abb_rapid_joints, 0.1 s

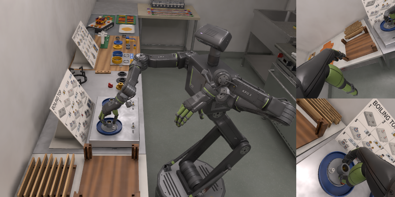R joints 90 13 -95 77 -127 72 -104, 609 -2 98, 3 0 -100, 100 -6 3, 35, tips 15 21 124, 24 71 125, 6 72 125, -10 43 57, -22 41 52. L joints 34 111 4 120 108 -81 30, 333 375 353, 0 0 -100, -100 0 0, 96, tips 15 12 123, 21 -106 124, 4 -106 125, -13 -107 122, -28 -104 102. Torso joints 403. Base. Camera 827 1192 1060, -29 -78 -55, -95 31 5
T_ROB_R: MoveAbsJ [89.6,12.7,-95.3,77.5,-126.6,72.0,-103.9], vmax, fine, tool0;
T_ROB_R: g_MoveTo 35.2;
T_ROB_R: Set_thumb [15.0,21.4,124.4];
T_ROB_R: Set_index [23.5,71.3,125.2];
T_ROB_R: Set_middle [5.8,72.0,125.0];
T_ROB_R: Set_ring [-10.1,42.6,56.6];
T_ROB_R: Set_little [-22.0,41.2,51.7];
T_ROB_L: MoveAbsJ [34.0,110.6,4.0,120.2,108.4,-80.5,29.9], vmax, fine, tool0;
T_ROB_L: g_MoveTo 96.0;
T_ROB_L: Set_thumb [15.0,12.0,123.1];
T_ROB_L: Set_index [21.1,-105.7,124.2];
T_ROB_L: Set_middle [4.0,-106.2,125.3];
T_ROB_L: Set_ring [-12.6,-106.9,121.5];
T_ROB_L: Set_little [-28.2,-104.4,102.2];
Set_torso [403.5];
Set_base [0.0,0.0,0.0];

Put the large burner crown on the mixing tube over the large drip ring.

T_ROB_R: MoveAbsJ [89.8,12.6,-95.2,77.4,-126.5,72.0,-104.1], vmax, fine, tool0;
T_ROB_R: g_MoveTo 38.8;
T_ROB_R: Set_thumb [15.0,20.4,124.4];
T_ROB_R: Set_index [23.5,73.6,125.3];
T_ROB_R: Set_middle [5.7,74.3,125.1];
T_ROB_R: Set_ring [-10.1,40.6,63.6];
T_ROB_R: Set_little [-21.0,39.2,56.7];
Set_base [0.1,0.0,0.0];
